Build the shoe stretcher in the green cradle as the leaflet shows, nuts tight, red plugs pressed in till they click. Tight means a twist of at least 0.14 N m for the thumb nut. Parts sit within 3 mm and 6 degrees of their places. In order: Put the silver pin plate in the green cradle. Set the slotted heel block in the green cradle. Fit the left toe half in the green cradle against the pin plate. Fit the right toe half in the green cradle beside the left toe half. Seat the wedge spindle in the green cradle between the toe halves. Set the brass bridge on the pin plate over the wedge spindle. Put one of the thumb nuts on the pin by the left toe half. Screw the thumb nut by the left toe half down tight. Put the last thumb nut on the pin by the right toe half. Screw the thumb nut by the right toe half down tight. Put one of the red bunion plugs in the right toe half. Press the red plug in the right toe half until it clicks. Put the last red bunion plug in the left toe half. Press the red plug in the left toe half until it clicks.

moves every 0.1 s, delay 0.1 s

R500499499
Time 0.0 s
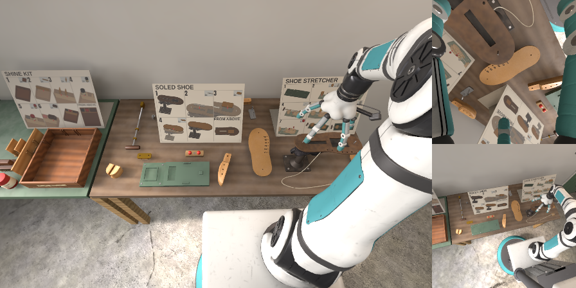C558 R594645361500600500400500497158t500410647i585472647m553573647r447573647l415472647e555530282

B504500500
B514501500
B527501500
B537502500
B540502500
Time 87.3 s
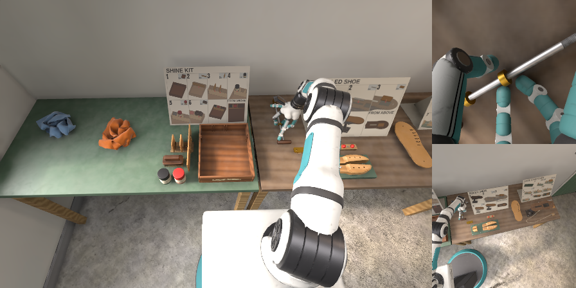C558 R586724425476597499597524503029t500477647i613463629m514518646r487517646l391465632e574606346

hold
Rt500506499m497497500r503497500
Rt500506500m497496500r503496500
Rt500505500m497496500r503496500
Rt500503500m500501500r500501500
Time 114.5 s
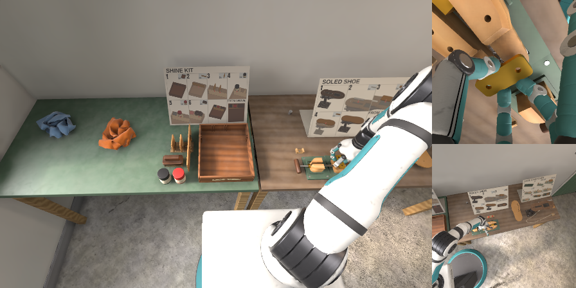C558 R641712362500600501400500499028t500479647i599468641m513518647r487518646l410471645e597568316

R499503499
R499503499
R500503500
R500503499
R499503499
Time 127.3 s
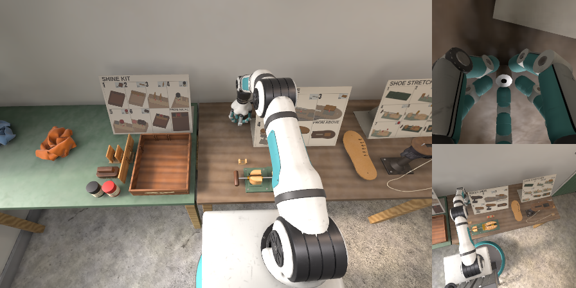C558 R532723432500600500437500423029t500477646i521493647m513518647r487518646l479493647e539600349

Rt500504500i495502500m497496500r503497500l505502500
hold
Rt500504500i495502500m497496500r503496500l505502500
Rt500504500i495502500m497496500r503496500l505502500
Rt500504500i495501500m497496500r503496500l505502500
Rt500504501i494502500m497495500r503496500l505502500
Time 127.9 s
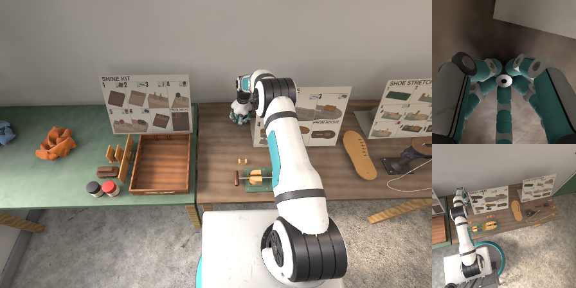C558 R532723432500600500437500423019t500482646i516495647m510514647r490514647l484495647e539600349

Rt500500499i497501499m499498499r501499499l503501499
Rt500503498i493502496m496494496r504495497l507502496
Rt500506495i488504492m493490492r506491493l512503492
R501498499t500508495i486504491m492488491r508489492l514504491
R501490499t500508496m492489493r507490493
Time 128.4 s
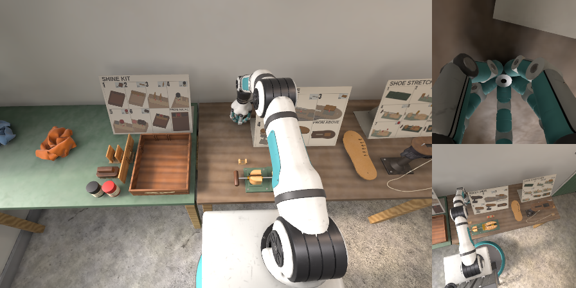C558 R532723432500600500437500423014t500484646i514495647m508512647r491512646l485495647e539600349

R501481499i488505492m493490493r507491494
R500480499
R500485499
R501492499
R501496500
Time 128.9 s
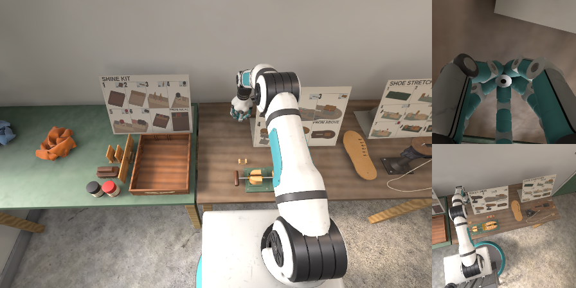C558 R532716431500600500437500423014t500485646i514495646m508512646r491512646l486496647e539595348

hold
hold
R499488499
R496478498
R490474496
R484477493
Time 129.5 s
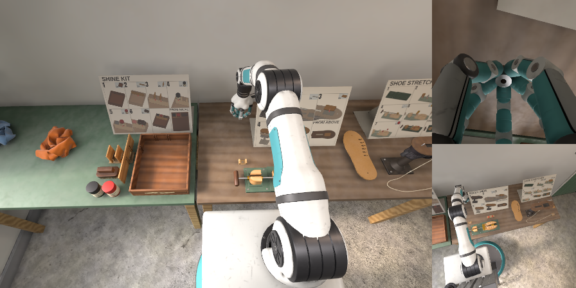C558 R531712431500600500437500423014t500485646i514495646m508512646r491512646l486496647e538591347

R476482492
R470488490
R465494486
R465497483
R469499475
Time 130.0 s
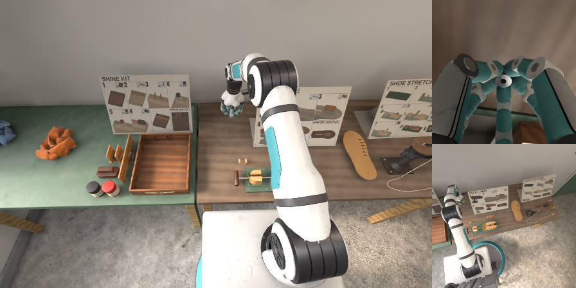C558 R519704428500600500437500423014t500485646i514495646m508512646r491512646l486496647e532583344

R476499469i488505493m493491494l514503492
R485498463
R493499459
R496501454
R496503452
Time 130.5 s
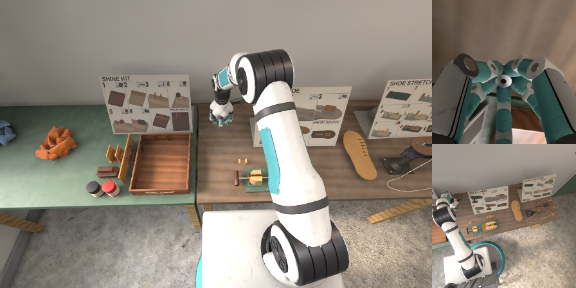C558 R506704410500600500436500423014t500485646i514495646m508512646r491512646l486495647e526572337

R492505454
R488508460
R488509469
R490507478
R494503488
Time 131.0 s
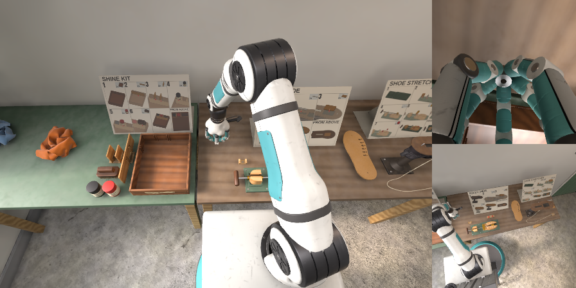C558 R501708388500600500437500423014t500485646i514495646m508512646r491512646l486495647e522564330

hold
hold
hold
R501499499 B500498500
B499492500
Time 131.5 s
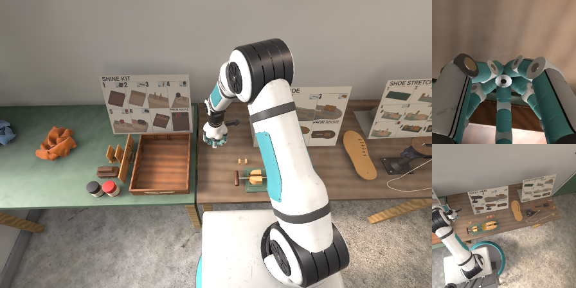C558 R499709385500600500436500423014t500485646i514495646m508512646r491512646l486495647e521563330

B497482500
B496472500
B495464500
B494456500
B493449500
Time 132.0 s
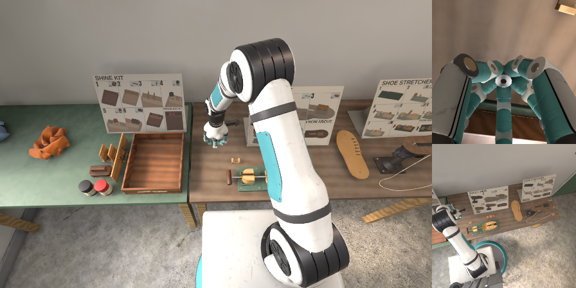C558 R500709385500600500436500423014t500485646i514495646m508512646r491512646l486495647e521563330

B492442500
B491438500
B490434500
B490432500
B490431500
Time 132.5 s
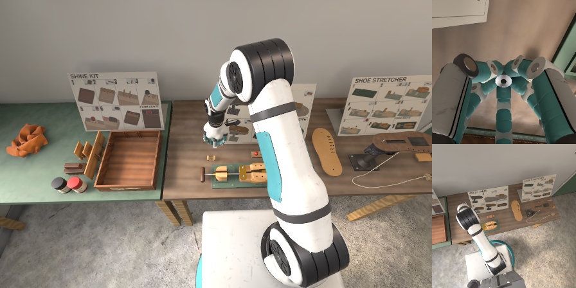C558 R499709385500600500436500423014t500485646i514495646m508512646r491512646l486495647e521563329

B490431500
B490433500
B491436500
B492440500
B492446500
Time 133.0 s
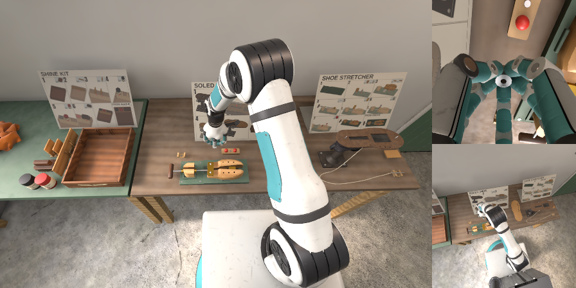C558 R499709386500600500436500423014t500485646i514495646m508512646r491512646l486495647e520563330

B493453500
B494460500
B496468500
B497478499
B498488500
